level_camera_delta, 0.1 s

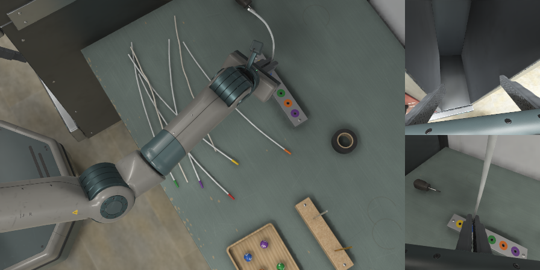R 174 1215 522, 44 73 52, 77 0 -64, 4. L -518 1355 652, 68 73 5, 41 -32 -85, 128. Camera 2096, 0 96 27, 100 0 0

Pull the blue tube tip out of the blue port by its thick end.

R500500499500500500498 L500500500500500500500
